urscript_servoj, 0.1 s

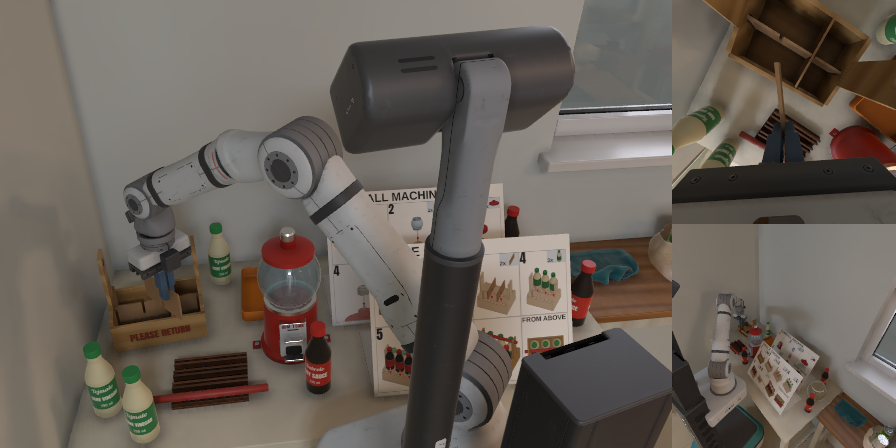R joints -37 40 83 0 58 10, 551 372 171, 0 0 -100, 46 -89 0, 3. Torso joints 466. Base. Camera -440 413 943, 78 -32 -54, -37 -93 1
servoj([-0.6485, 0.6899, 1.4454, 0.0019, 1.0077, 0.1698])
rq_move(249)
set_torso([0.466])
set_base([0.000, 0.000, 0.0000])

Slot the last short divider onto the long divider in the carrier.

servoj([-0.6430, 0.7734, 1.2898, -0.0046, 1.0734, 0.3420])
rq_move(255)
set_base([0.000, 0.000, -0.0001])
